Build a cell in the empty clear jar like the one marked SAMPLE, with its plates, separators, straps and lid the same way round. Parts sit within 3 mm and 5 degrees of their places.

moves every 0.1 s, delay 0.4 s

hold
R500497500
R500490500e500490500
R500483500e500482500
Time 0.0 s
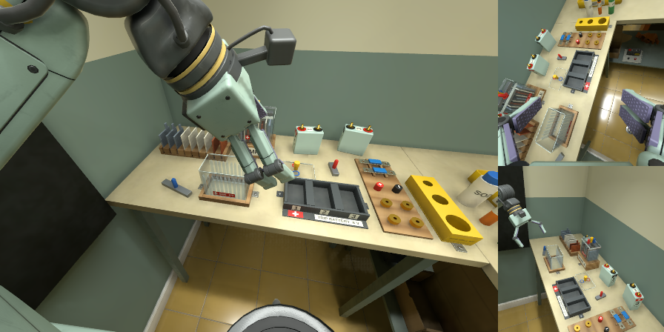C542 R505547309552579532513529405120e417557248 E523541

R500481500e499480499
R500485500e500484499
R500491500e500491500
hold
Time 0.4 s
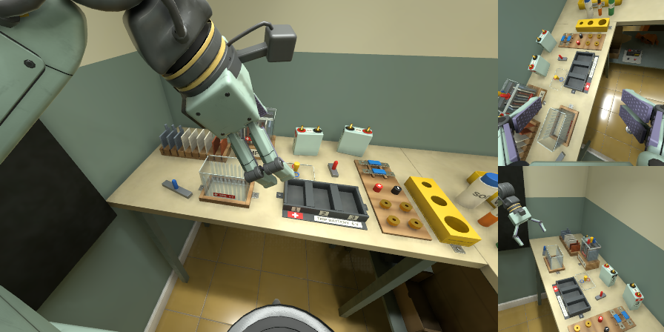C542 R505546309552579532513529405120e417558248 E523541

hold
hold
B501500504
B503499515
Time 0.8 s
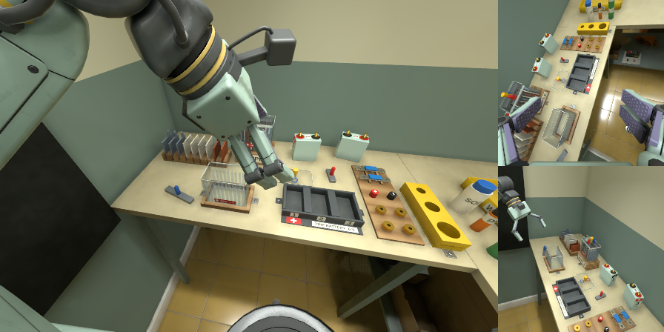C542 R505547309552579532513529405120e417557248 E523541

B506497528
B508496541
B511495552
B512494560
B514494566
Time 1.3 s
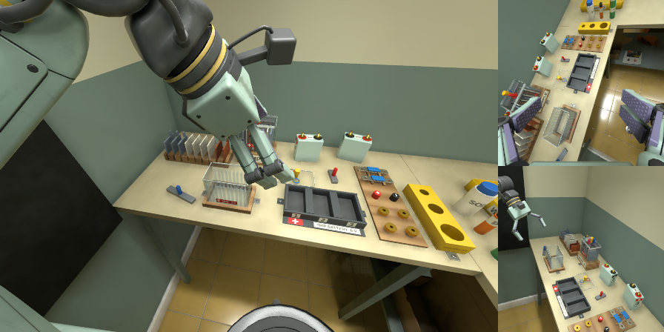C541 R505547309552579532513529405120e417557248 E523541

B514494569
B515494571
B514494569
B514494566
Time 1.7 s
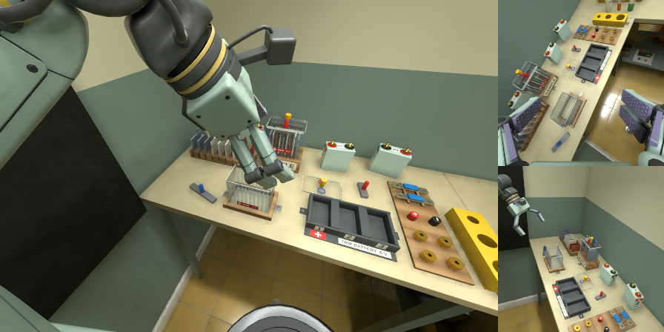C542 R505547309552579532513529405120e417557248 E523541

B512495558
B510496551
B508497539
B505497526
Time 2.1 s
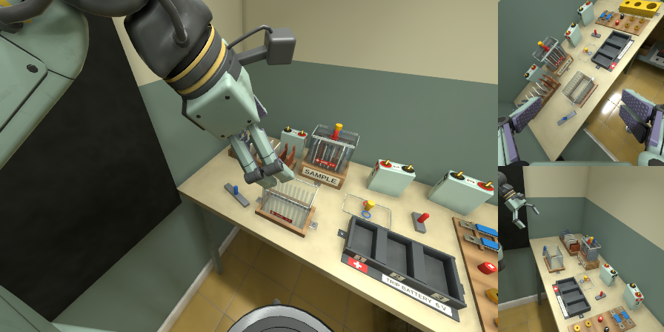C542 R505547309553579532513529405120e417557248 E523541

B503498513
hold
hold
hold
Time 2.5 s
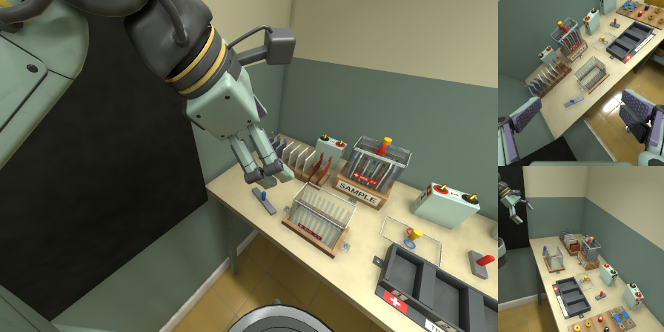C542 R505547309553579532513529405120e417557248 E523541

hold
E497500
E479501
E450502
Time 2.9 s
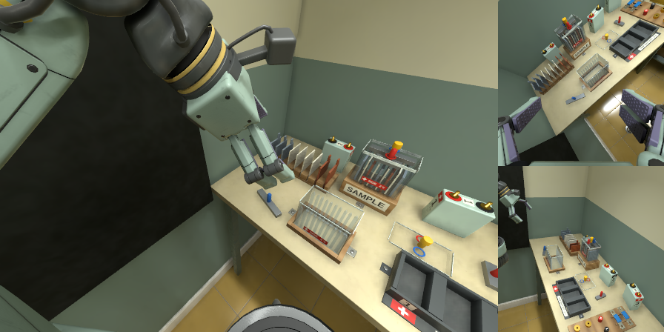C542 R505547309552579532513529405120e417557248 E523541

E422503
E411503
E424503
E452502
hold
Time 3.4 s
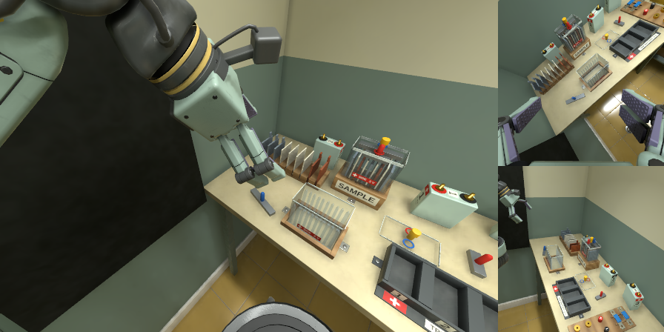C542 R498547309550579536520529407120e416557242 E519541

hold
hold
hold
hold
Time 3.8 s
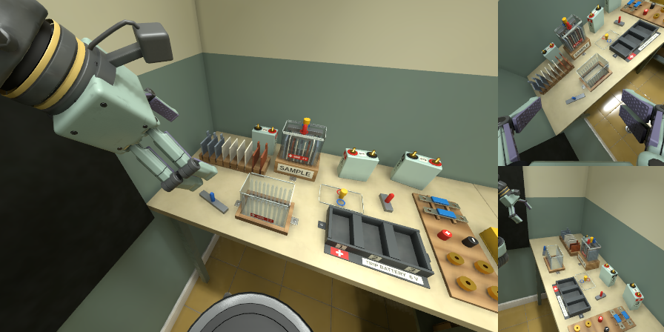C542 R471546306535579550550529418120e415556215 E500542

hold
R500501502501503502460
R500502505503507505460
R500505511506514510460
R500507515508521514460
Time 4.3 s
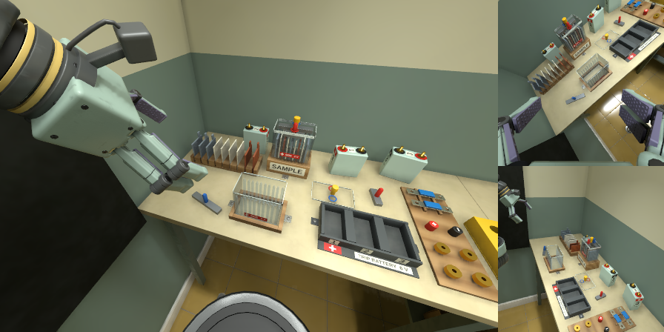C542 R469546305534579551552529420120e415556213 E498542

R499509520510527519460
R499511524512532523460e487513539
R499512526513536525460e489514542
R499512527514538525460e491516543
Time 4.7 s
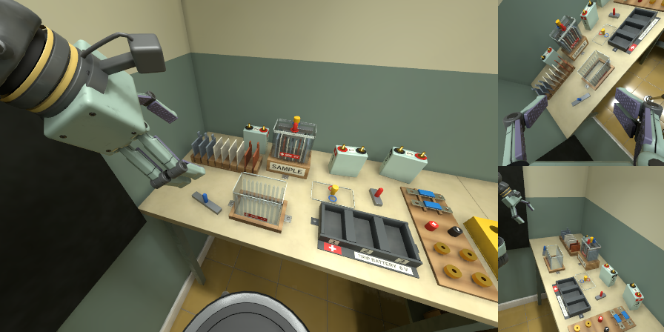C542 R469548308533579551535540415102e413558218 E498542

R499513527513538525460
R500513527513538526460
R500513527513538526464
R499512526513538525500e501511530
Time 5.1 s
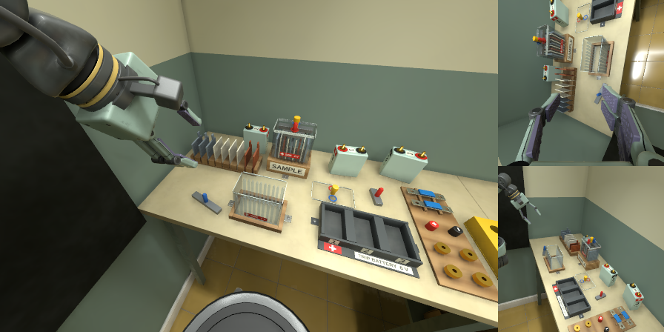C543 R469552319531581550475557422065e408563235 E498542

R499512527513539525500e502502517
R499512527512539525500e503502519
R499512526511538525500e503505522
R499512527512540525500e503499515
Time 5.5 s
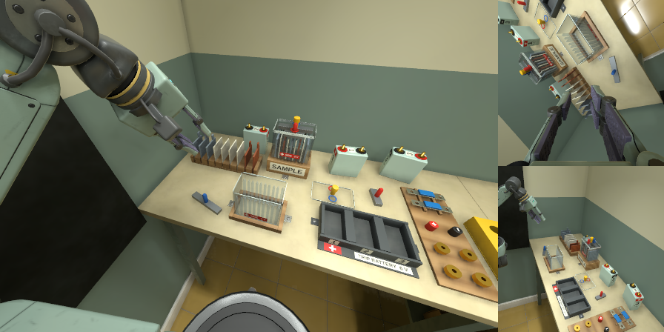C543 R469559331529583548419548465029e406571254 E498542

R499512526511540524500e503500514
R499512526511539524500e505506522
R499513527511540524500e506510525
R499512527511541525500e506510523
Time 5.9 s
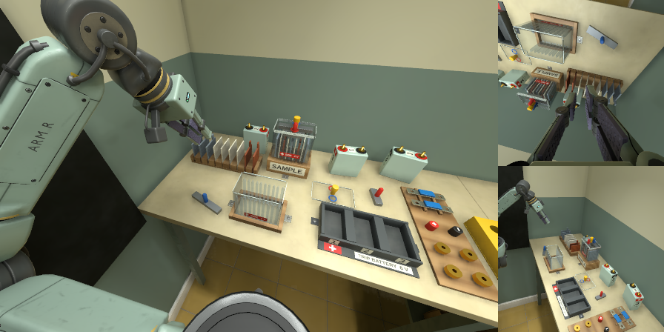C543 R469564343526584547405514527015e408573264 E498542

R499512526510540524500e506507520
R499512526510540524500e507504519
R499512527510541524500e507504518
R499512527509541523500e508505519
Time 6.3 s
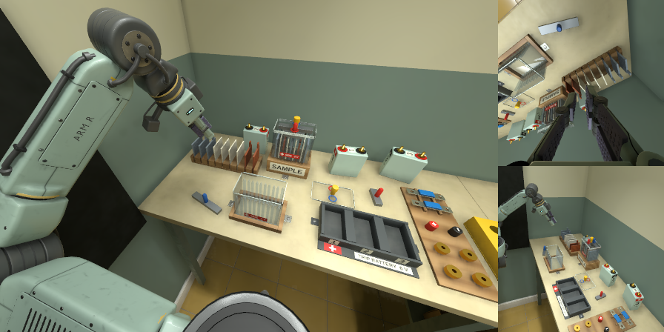C543 R468569355524586546440476576015e410575272 E498542

R499512526509541523500e508502517
R499512526509541523500e507501514
R499512527508541523500
R499512527508542523500
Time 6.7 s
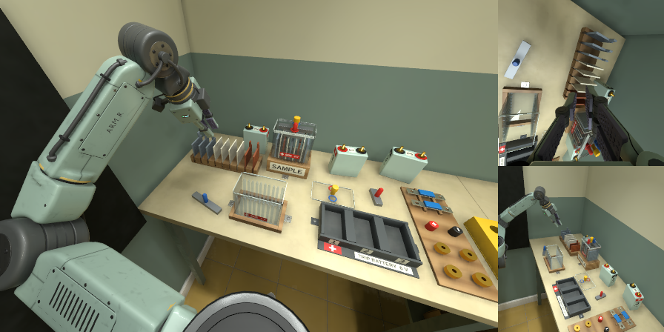C543 R468575367521587545507453588015e413578281 E498542

R499513526508542523500
R499512526507541522500e508499513
R500512526507540521500e508496512
R500513524507538520500e508498512
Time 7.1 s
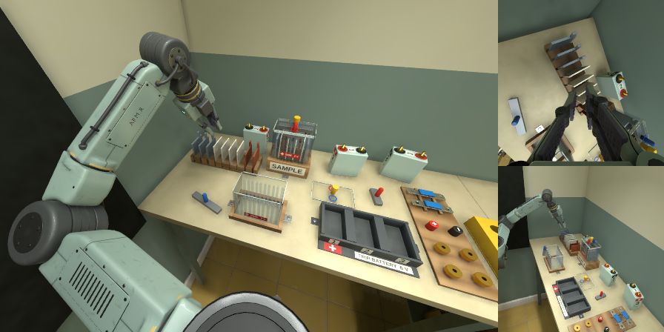C542 R468580379518589543570458557015e417578289 E498542

R499518520505532517500e506504509
R499522515504524513500
R499520507502513507500
R500514503
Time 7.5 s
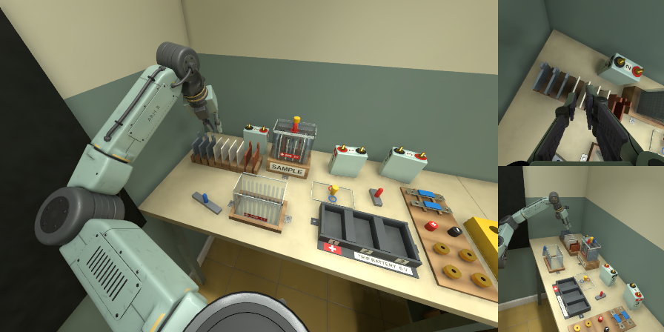C542 R468586390515589542599483499015e421578296 E498542

R500508500
R500503500500500500500
R500500500
hold
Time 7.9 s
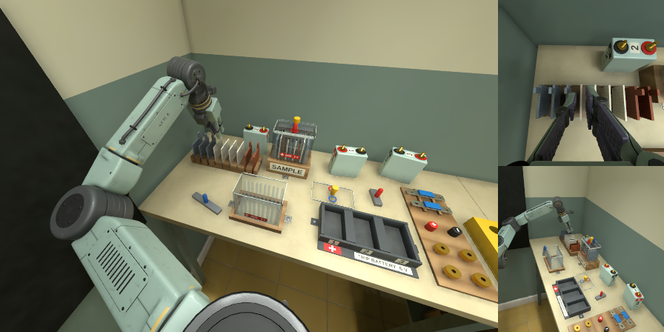C543 R467595395514590541595500469015e423581299 E498542

hold
R500503499
R500508499
R500515499
R500519500501501500500
R500517500
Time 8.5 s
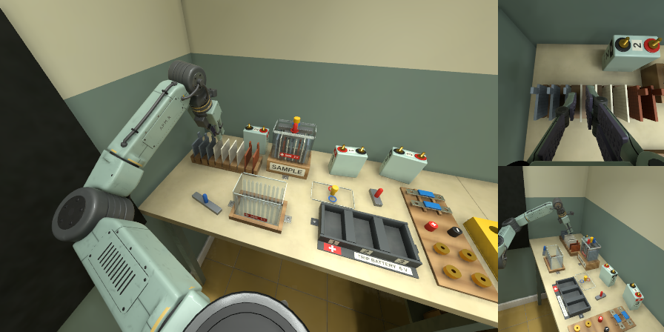C542 R467596396514590541595500469015e423583299 E498542

R500511499500500500500
R500505500
hold
R500500500
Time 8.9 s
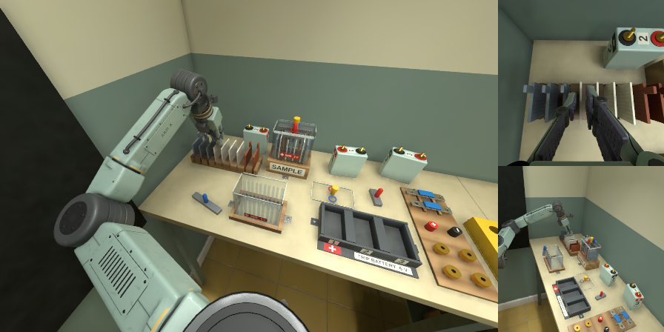C543 R467602395514590542595500468015e422587297 E498542

R500500500500500500484
hold
hold
hold
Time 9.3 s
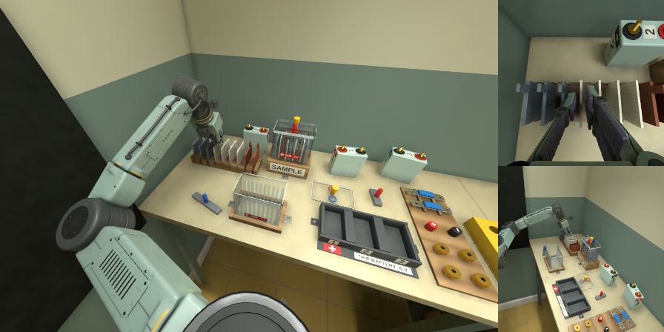C543 R467605395514590542595500469015e421589297 E498542

hold
hold
hold
hold
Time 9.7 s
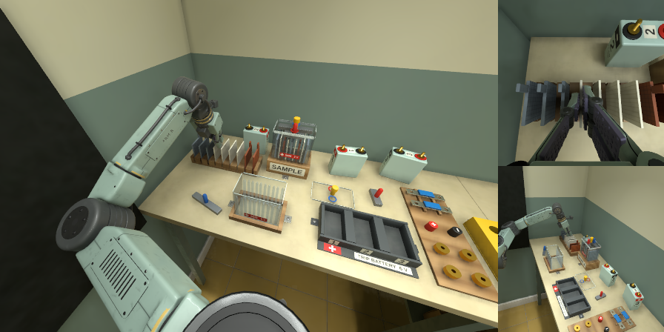C543 R467605395514590542595500469004e421589297 E498542

R500494500
R500486500e500487501
R500473500
R500461499
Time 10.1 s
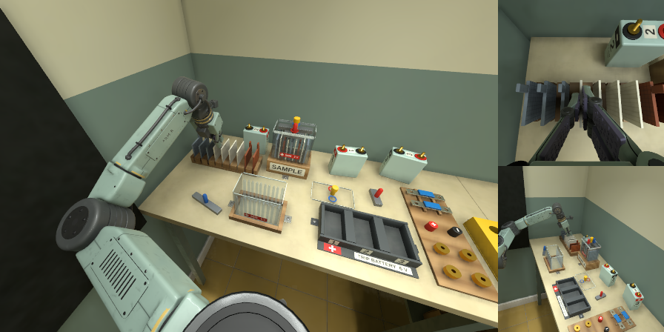C543 R467605395514590542595500469003e421589297 E498542

R502454496
R504452492
R509458482501500500500e501476497
R514466470e495483489
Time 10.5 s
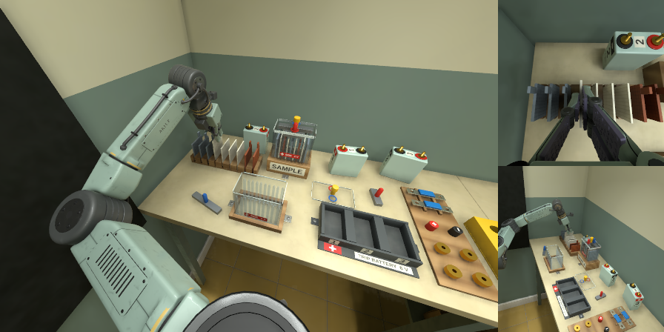C543 R467596395514590542595500469003e422584298 E498542

R518478461502500499500e489492482
R520490456502500499500
R521497454502500499500
R522499453
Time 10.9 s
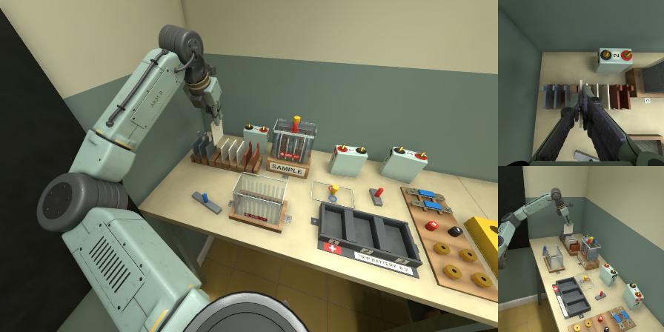C543 R470576389514589543595500469003e424573299 E498542

R522500453501501499500e488496477
R522501454501500499500e488485471
R522501453501500498500e490490475
R522501453501501498500e493497482
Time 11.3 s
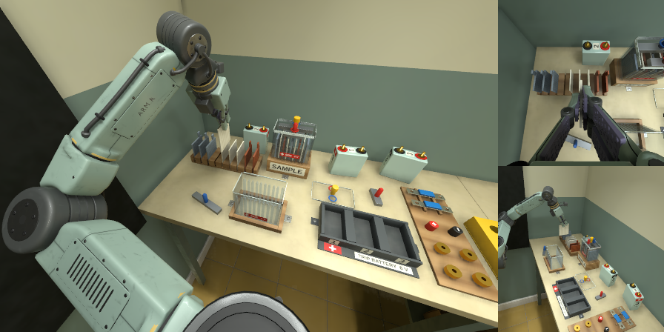C543 R479572369514587547595501469003e419571291 E498542

R520503457501501499500e495500488
R518505462501500499500e497498490
R512508475
R506510488
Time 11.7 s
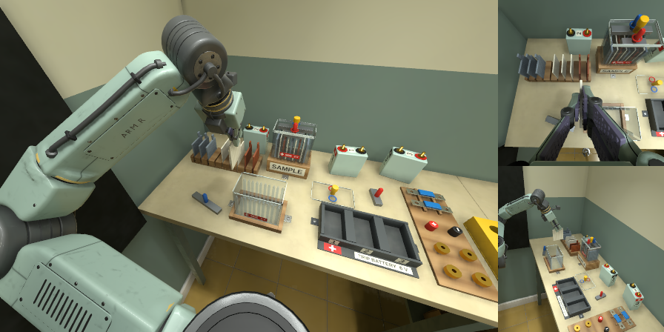C542 R488572349516586549595501469003e414568281 E498542

R502507496
hold
hold
R500500500
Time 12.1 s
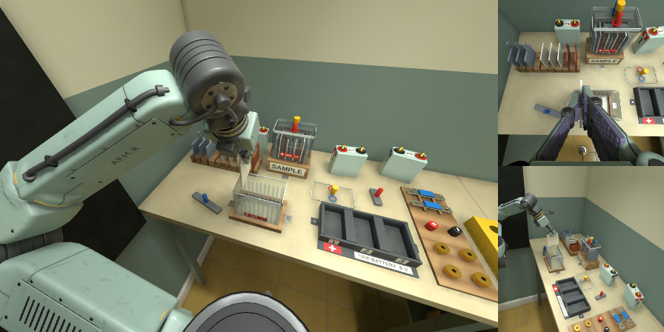C542 R495574335516584551595500469003e412568276 E498542

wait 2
R500503499501500500500
R499506498501500501500
R499506497
R500506498
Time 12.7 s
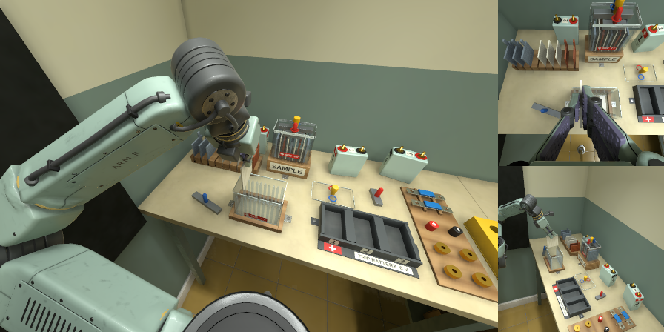C543 R495575334517585550595500469003e412569276 E498542

R500507500499500500500
R500509502498500500500
R501514504495500501500
R502519505493500502500e503498507
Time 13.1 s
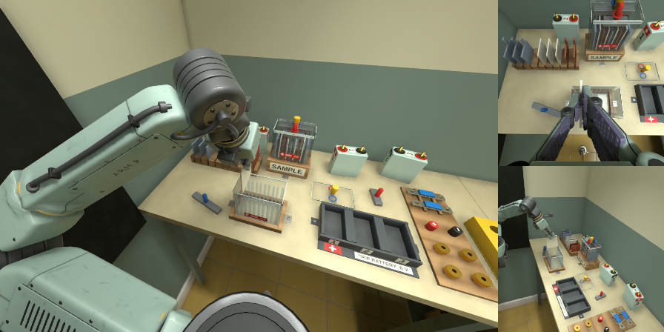C542 R495577333516584551595501469003e411570275 E498542

R502525505495500502500e502503505
R501529503497500502500e499510502
R500532501e498516499
R500532500e497518496
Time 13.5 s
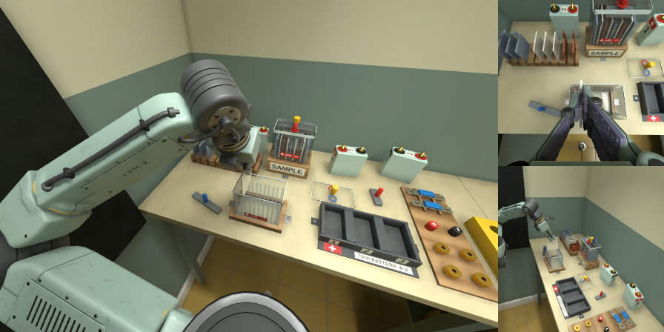C542 R495583335515587546595500469003e411572276 E498542

R500527500
R500521500
R500514500
R500509500
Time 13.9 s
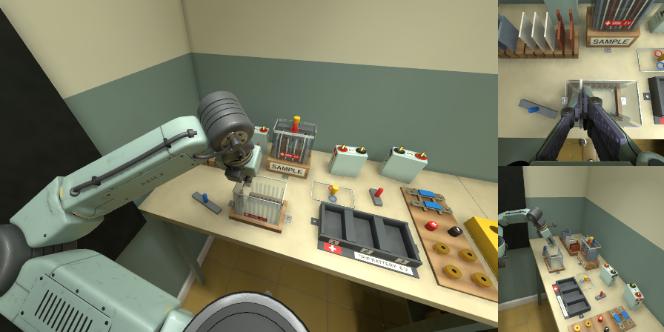C543 R496596336513590543595501469003e411576277 E498542

hold
hold
hold
R500500500500500500510
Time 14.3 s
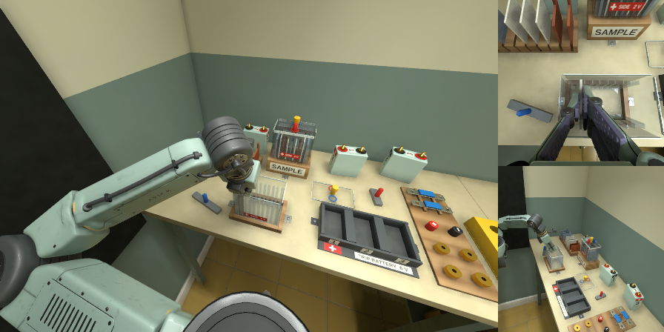C543 R496605336513589543595501469003e410582276 E498542

R500500500500500500506
hold
hold
hold
hold
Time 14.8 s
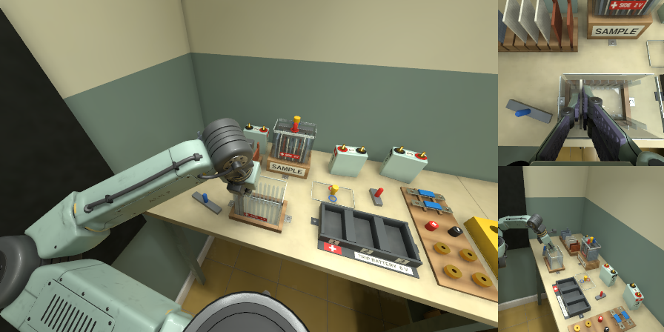C542 R496605336513589543595501469006e410582276 E498542

hold
R500495500
R500487500
R499476501
R498469504e504480505
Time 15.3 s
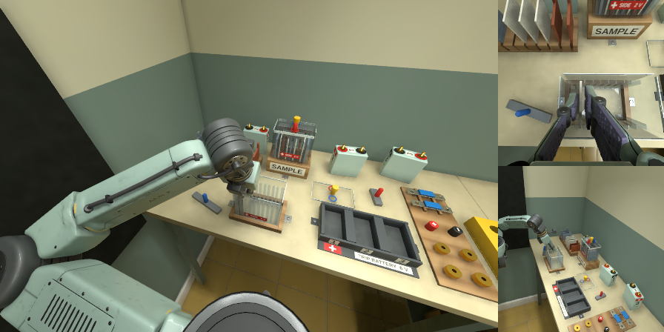C542 R496605336513589543595501469012e410582276 E498542

R495470514e504480505
R491477526499500500504
R486486537
R484494543
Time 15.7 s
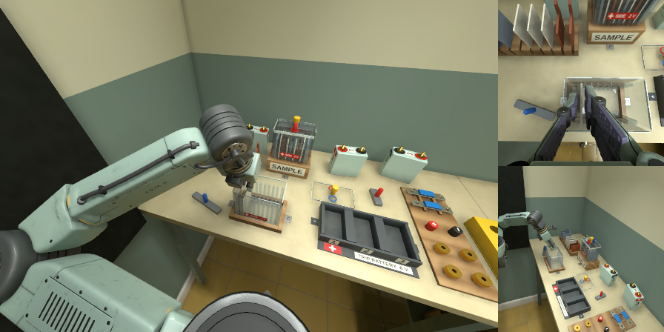C543 R495597336513589543595501469012e411579277 E498542

R483499546e505503513
R482502547e505502512
R482504547e507504515
R482504547e508503516
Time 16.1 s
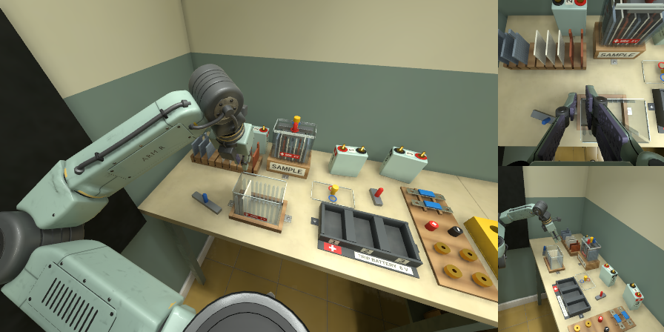C543 R491588349513590541595501468016e413573281 E498542

R483504547501500499500e509501516
R483505546
R484509542
R487512535
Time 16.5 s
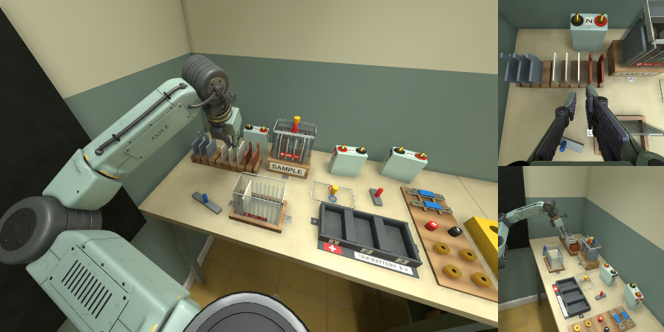C542 R483589370513590541595500468016e416575288 E498542

R491513522
R496512509
R499507503
hold
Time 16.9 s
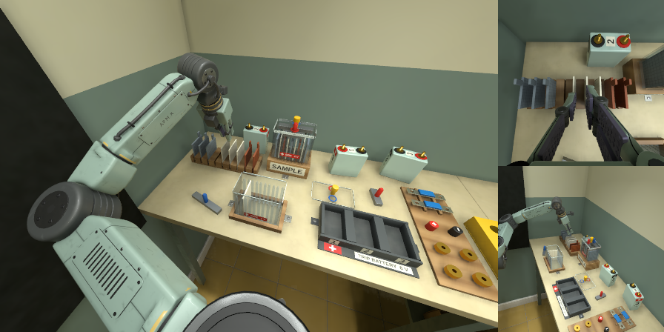C543 R476592389515590541595499468016e421576295 E498542

hold
hold
hold
R500504499
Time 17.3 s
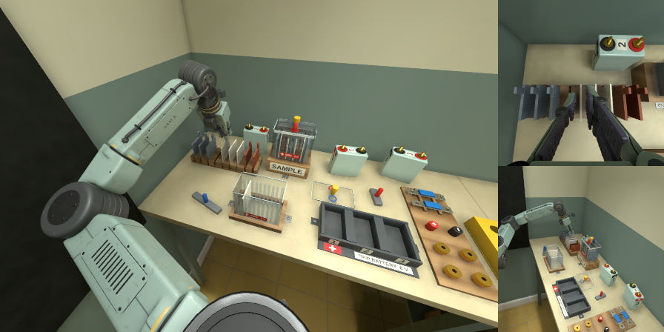C542 R475596393514590542595500468016e422578298 E498542

R500509499e499501499
R500515500
R500518500
R500516500
R500511500
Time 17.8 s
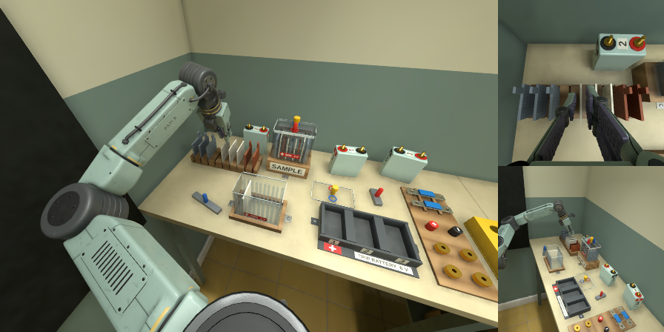C542 R475597393514590542595500468016e422579297 E498542

R500505500
hold
R500500500
R500500500500500500484
